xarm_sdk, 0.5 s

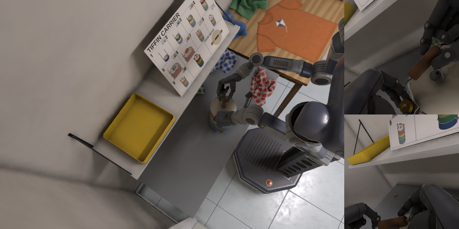R 403 107 301, -31 85 -44, 94 34 0, 9, tips 15 30 124, 15 64 125, 6 43 74, -10 40 66, -21 39 60. L 353 192 254, 0 0 -100, -95 -32 0, 14, tips 15 -31 124, 25 -61 125, 6 -58 124, -10 -43 56, -22 -42 51. Base. Camera 207 579 1484, 29 -21 -93, -82 -55 -13
right.set_servo_cartesian([403.3, 107.1, 301.2, 179.4, -64.1, 110.6])
right.set_gripper_position(80)
right.move_thumb(15.1, 29.5, 124.2)
right.move_index(15.1, 63.8, 125.1)
right.move_middle(6.5, 43.2, 73.9)
right.move_ring(-9.6, 40.1, 66.0)
right.move_little(-21.3, 39.2, 59.6)
left.set_servo_cartesian([353.4, 192.5, 254.0, -179.9, -0.3, -71.1])
left.set_gripper_position(121)
left.move_thumb(14.9, -30.8, 123.8)
left.move_index(24.6, -61.0, 125.3)
left.move_middle(5.7, -58.0, 124.1)
left.move_ring(-10.5, -42.6, 56.0)
left.move_little(-21.9, -41.7, 51.1)
base.move(0.0, 0.0, 0.0)

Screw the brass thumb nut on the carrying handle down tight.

right.set_servo_cartesian([403.6, 106.8, 301.2, 179.3, -64.1, 110.6])
right.set_gripper_position(61)
right.move_thumb(15.0, 30.9, 124.0)
right.move_index(14.7, 63.6, 125.0)
right.move_middle(6.4, 43.1, 73.9)
right.move_ring(-9.7, 40.1, 65.6)
right.move_little(-20.9, 39.4, 58.7)
left.set_servo_cartesian([353.2, 192.0, 254.4, -180.0, -0.3, -79.2])
left.set_gripper_position(0)
left.move_thumb(16.8, -57.9, 112.8)
left.move_index(20.6, -42.9, 118.3)
left.move_middle(5.7, -48.1, 119.1)
left.move_ring(-10.2, -42.3, 56.0)
left.move_little(-21.5, -41.7, 51.0)
